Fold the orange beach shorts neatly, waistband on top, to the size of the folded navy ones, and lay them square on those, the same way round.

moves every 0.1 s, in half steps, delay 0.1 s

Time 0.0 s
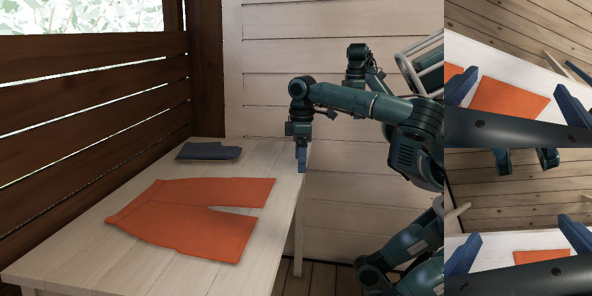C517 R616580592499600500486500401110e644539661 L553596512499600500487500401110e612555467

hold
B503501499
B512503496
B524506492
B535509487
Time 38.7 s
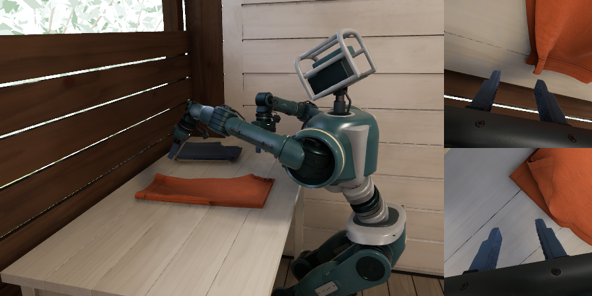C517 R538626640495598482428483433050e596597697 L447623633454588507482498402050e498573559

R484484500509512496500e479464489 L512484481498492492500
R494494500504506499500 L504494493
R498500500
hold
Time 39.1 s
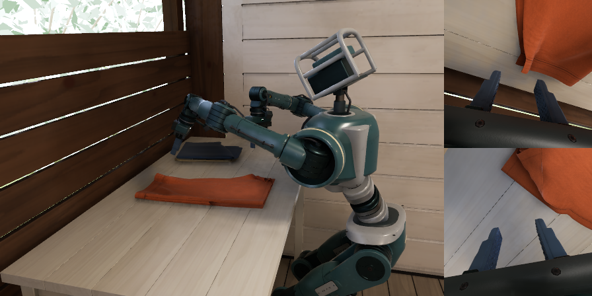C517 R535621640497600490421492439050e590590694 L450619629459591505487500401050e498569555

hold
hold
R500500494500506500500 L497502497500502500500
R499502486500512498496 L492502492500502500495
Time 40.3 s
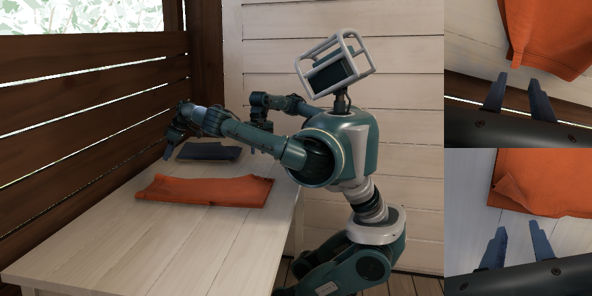C517 R533624624497600494402496481033e579587688 L442623621458591508481500402032e494572548

R495516456504538499500 L477516483500506502500
R496518458504538499496 L477516483500506502495
R496520460501536498500 L478518485500506502500
R496522460501538498496 L478518485500506502496
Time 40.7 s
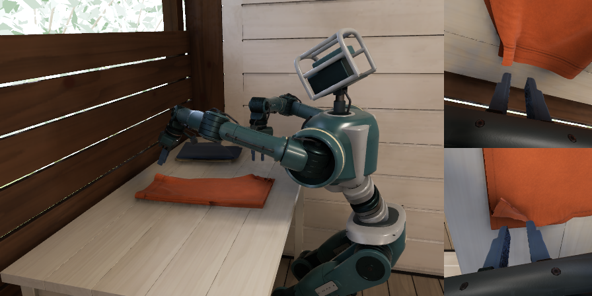C517 R532628615497600497400498509025e571585682 L437627617457590510476500403022e492574543

R496524460501538498500 L478520485500506502500
R495524462501536498497 L478520485500506500496
R496524468502534500500 L481518488500504500500
R497522472502530500500 L484514492500504502500
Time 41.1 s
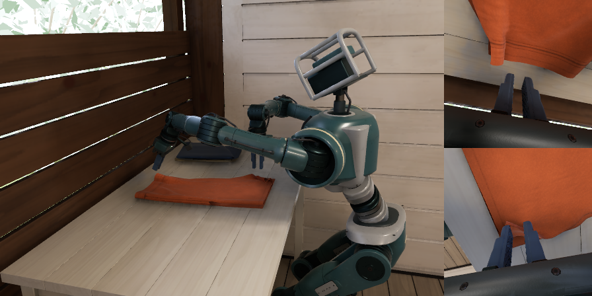C517 R531634606499600499407500537018e565585675 L431631614457590512472500404014e490577541

R499516478502522500500 L488512493
R499512486502514500500 L490508494
R499506494
R500502498500502498500
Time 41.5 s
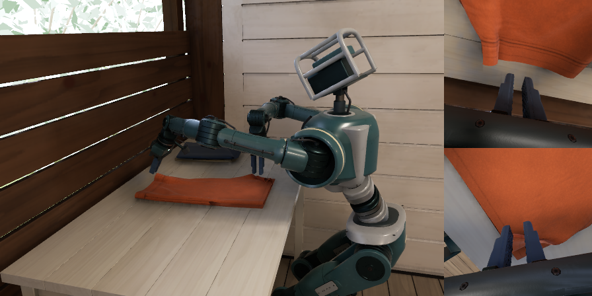C517 R531637602500600500413499550018e561586671 L429633613457589513471500404014e490579540

hold
L500500500500502500500
hold
hold
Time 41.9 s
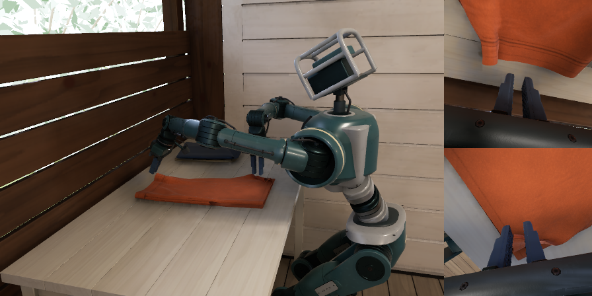C517 R531637602500600500414500551018e561586671 L429633613457589514470500405014e490579540

R498512500e503496503 L503498497500496500500
R496526499e500504502 L505496495501492498503
R498534500e499518502 L504492493501490498500
R501538504 L506490490501488498500
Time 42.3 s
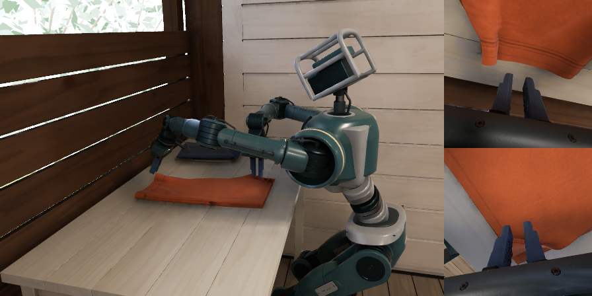C517 R531641602500600500414500550018e561586671 L430633612457590512474501404017e490578539

R505534513 L509488487503486495500
R509526518 L513488485502484493505
R512514524 L515486484502480493500
R515506527 L516484482502476493503
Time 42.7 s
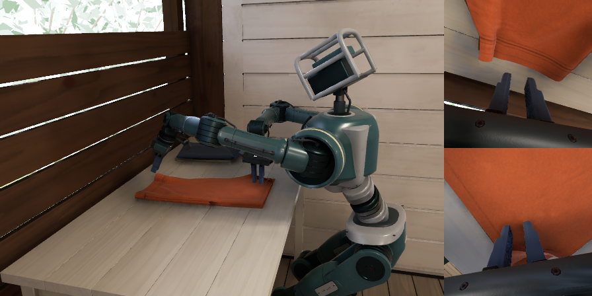C517 R532647605500600500414500550018e562591673 L432630609459591509485503401022e490576538

R515502529 L518484479504476493500e503480489
R517500529 L519486477504476491503
R517500527 L519486477504474491500
R517500527 L521488478504474493503
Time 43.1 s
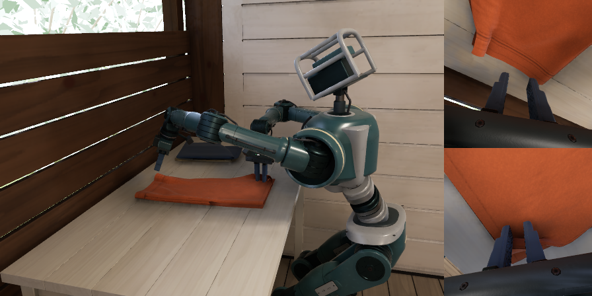C517 R536648611500600500414500550018e567591679 L436627604464593505504506400028e491573535

R517500529 L521488478504474493500
R517500529 L523490478504474491503
R515500527 L523492478502476491500
R515500527 L521492478502476491503
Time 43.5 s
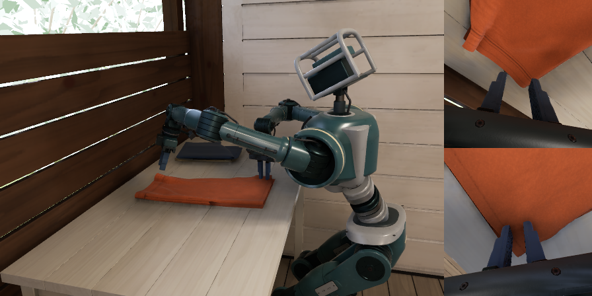C517 R539648617500600500414500550018e573591684 L441624599469595501524509403034e491570531

R517500527500500500497 L521494478504474491500
R515500527500500500496 L523494478504474493503
R515500527500500500508 L526494479504474493500
R517502529500500500503 L526494479504474491504
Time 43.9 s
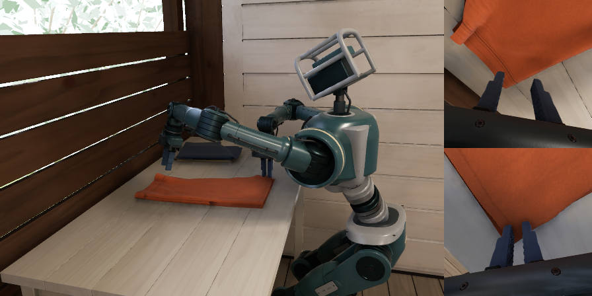C517 R543648623500600500414500550014e579592688 L446623594475597498543510410040e491569527

R517502529 L526496479504476491500
R515500529 L525498477502476491503
R514494530 L524498480502474493500
R512486530500500500508 L524498480504474493503
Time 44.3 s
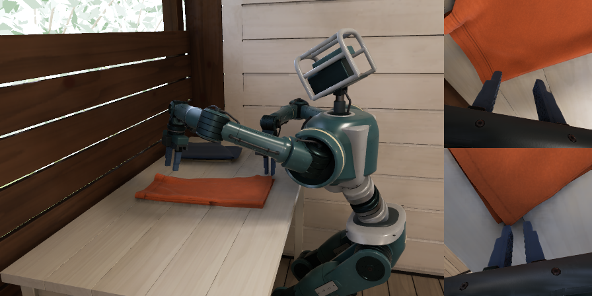C517 R546648630500600500414500550017e587592693 L451622589482598497560508421047e491568522

R504468526500496500500 L526500479504476491500
R493450522500492500510 L526500479504476491503
R473438515500490498500e497466495 L526500481504474491500e505492478
R454434507500488498512e478462487 L526500479504474491503
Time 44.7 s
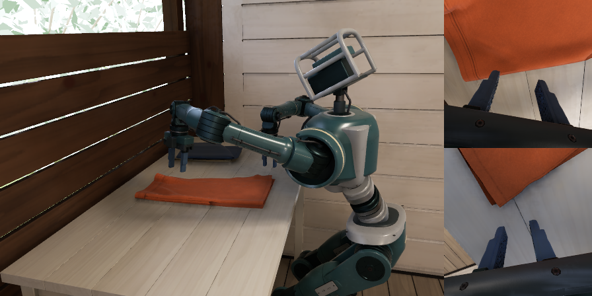C517 R546640635500600500412500547035e593590695 L457622585489599497575506434053e492568517

R435440496500486500500 L526502479504476493500
R419450487500486500512 L524502482502476493500
R406464480500486500500 L521502485502478493500
R402478477500486500506 L519502485502482493504
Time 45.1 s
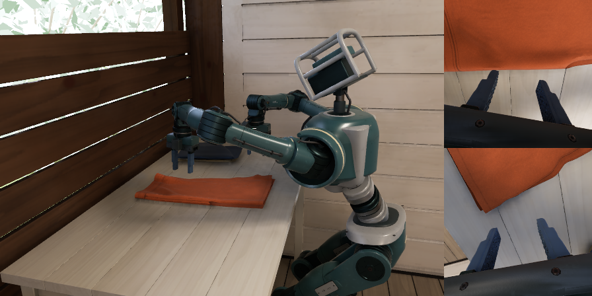C517 R530627634500600500407500538055e584583690 L462622581495600498587503450056e493567512

R404490477500488502500 L517502487502486493500
R410498479500492502500 L514502490503488495500
R428504485 L511502493501490498500
R446506491500498502500 L507500494500492498500
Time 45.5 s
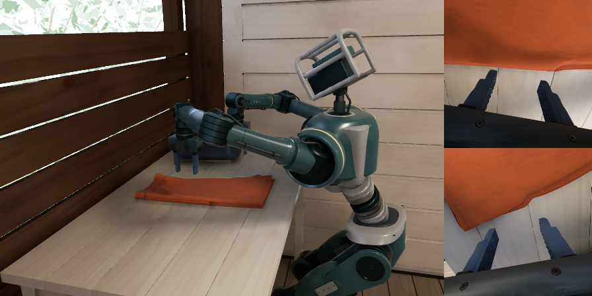C517 R510625629501600500405501530060e568581678 L466623578499600500592501460060e493567508

R470504495
hold
hold
hold
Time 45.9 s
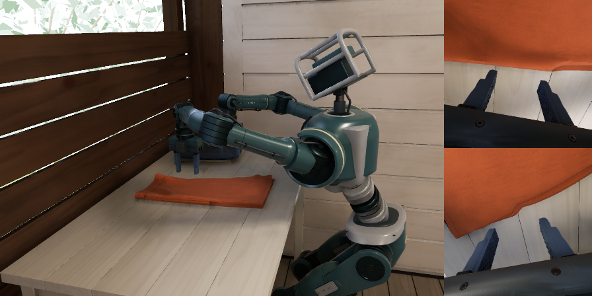C517 R505626628500600500404500529060e564582674 L466623577500600500593500462060e494567507

R496504499496500501500 L506504500498500500500
R489508497494500501500 L513508501494498501500
R484512494490500502500 L518514500489498505500
R481516490487500505500 L524518498485498506500
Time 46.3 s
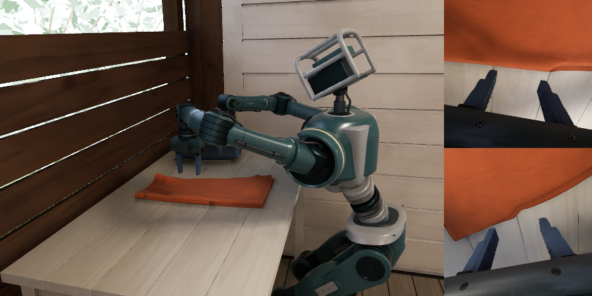C517 R503627628499600497404500529060e564582674 L468624577499600496593500463060e494567508

R481522490487500505500 L527522500481496507500
R481526490484500504500 L527524500481496507500
R484528492484500504500 L526528498481496507500
R486530493485502506500 L524532498481496507500
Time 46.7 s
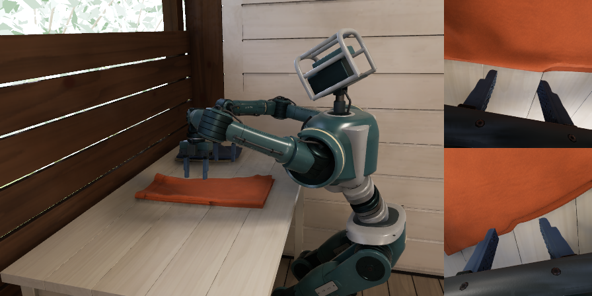C517 R499632626496599486404500529060e563587674 L474629577494598483594500465060e493565512

R490530492485500506500 L520532499481496507500e499494539
R492532492485500506500 L516534498481496507500e500494541
R492534494485500506500 L514534497481496507500
R492532494484500504500 L511536495481496505500
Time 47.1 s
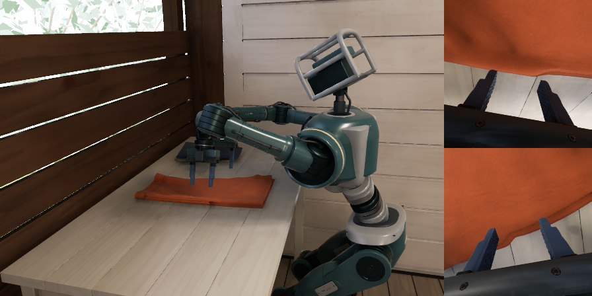C517 R497639624492596475405500530060e565594677 L478637577489594468595500469060e493564521

R494530493488500503500 L509534496486498503500
R497528497492500502500 L505532497492498502500
R500522498 L503526497
R500516498 L501518498
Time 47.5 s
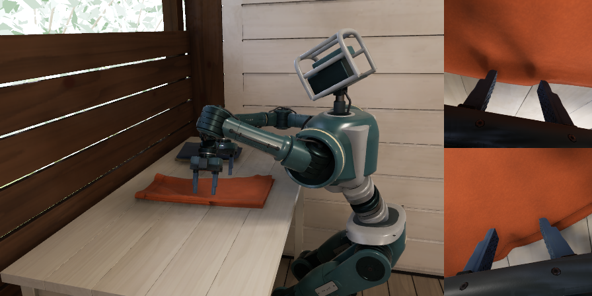C517 R496645623490594467404500529060e566600678 L480644576488591459596500471060e492567527

L502508500
L500502500
R500500500
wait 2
R500504498 L500502500
R500506498 L500506498
